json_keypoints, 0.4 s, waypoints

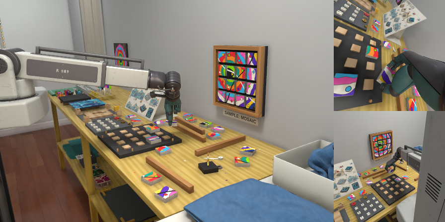R 671 39 894, 0 -1 -100, 21 98 -1, 46, tips 15 18 122, 23 79 123, 6 78 123, -8 29 64, -17 32 56. Base. Camera 375 -1196 1289, 22 94 -26, 97 -23 -4
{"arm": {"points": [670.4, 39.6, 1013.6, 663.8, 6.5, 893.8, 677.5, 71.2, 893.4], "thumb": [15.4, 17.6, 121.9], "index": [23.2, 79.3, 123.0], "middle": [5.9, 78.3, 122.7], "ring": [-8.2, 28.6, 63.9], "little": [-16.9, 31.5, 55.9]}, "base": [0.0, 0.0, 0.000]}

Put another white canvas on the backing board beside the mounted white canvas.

{"arm": {"points": [536.2, -13.9, 1009.9, 542.6, -38.8, 889.9, 529.9, 11.1, 889.9], "thumb": [16.3, 40.6, 115.9], "index": [22.5, 69.7, 122.3], "middle": [6.2, 63.7, 118.9], "ring": [-8.2, 28.5, 63.0], "little": [-16.3, 31.5, 56.7]}}
